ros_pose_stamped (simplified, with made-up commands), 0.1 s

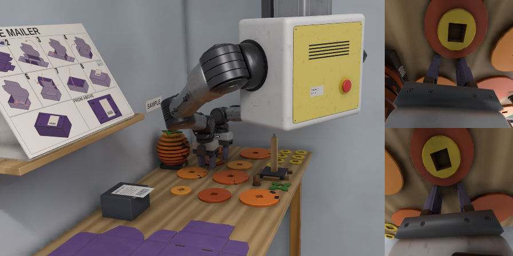R 624 -199 16, -5 9 -99, 89 45 0, 36. L 569 -88 16, 4 -9 -100, -89 -45 0, 36. Base. Camera -807 913 592, 80 -55 -24, -57 -82 -5
right_pose: {position: {x: 0.6244, y: -0.1988, z: 0.0160}, orientation: {x: -0.523, y: -0.850, z: -0.027, w: 0.044}}
right_gripper: {position: 0.0358}
left_pose: {position: {x: 0.5693, y: -0.0875, z: 0.0155}, orientation: {x: 0.850, y: -0.525, z: 0.041, w: 0.027}}
left_gripper: {position: 0.0362}
base: {forward: 0.0000, left: 0.0000, turn_left: 0.000}

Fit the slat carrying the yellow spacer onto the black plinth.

right_pose: {position: {x: 0.6219, y: -0.1928, z: 0.0148}, orientation: {x: -0.523, y: -0.851, z: -0.028, w: 0.044}}
left_pose: {position: {x: 0.5721, y: -0.0935, z: 0.0144}, orientation: {x: 0.849, y: -0.525, z: 0.045, w: 0.028}}
base: {forward: -0.0001, left: 0.0000, turn_left: 0.000}
